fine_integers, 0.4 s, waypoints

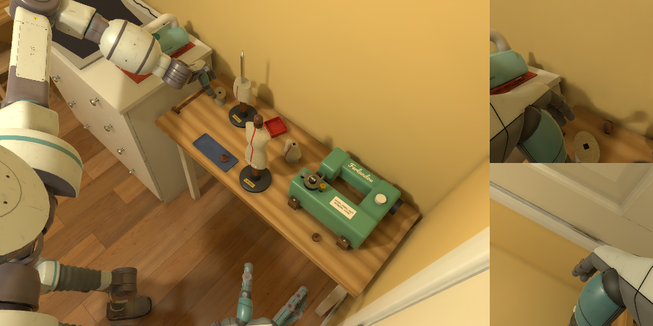R 641 -82 1023, 50 86 12, 86 -50 1, 119, tips 21 -14 152, 30 130 154, 6 130 155. L 521 754 850, 43 1 -90, 3 -100 0, 77, tips 21 -9 153, 33 -107 155, 9 -107 155. Base. Camera 544 -291 1930, 6 52 -85, 99 -10 0
64083,-8188,102251,-14716,-8527,-16694,11900,2130,-1357,15191,2994,12957,15361,575,13025,15452,52090,75385,84988,-30595,-489,-6944,7740,2148,-923,15333,3327,-10686,15473,908,-10721,15457,0,0,0

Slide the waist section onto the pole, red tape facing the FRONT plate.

64117,-8153,102243,-14716,-8530,-16694,11900,2124,-1353,15192,2996,12954,15362,572,13023,15453,54399,75333,80230,-30558,-615,-7064,7406,2152,-1021,15336,3327,-10585,15473,907,-10622,15457,14,-4,1
